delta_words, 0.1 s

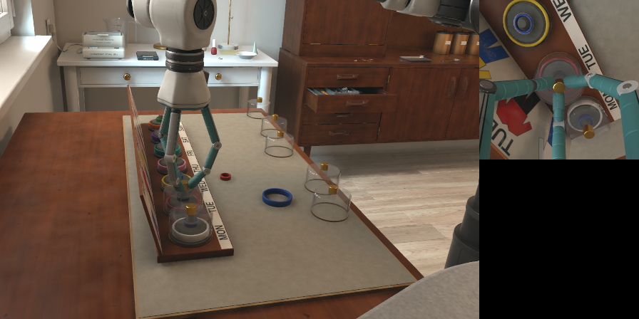R -78 363 719, 0 100 0, 69 0 -72, 11, tips 0 -12 198, 11 6 198, -9 5 198. Base. Camera 438, 2 40 92, 100 -6 0

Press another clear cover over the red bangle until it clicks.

R up 1 away 1 tipaway 0 open 1t500498500i501500500m499500500
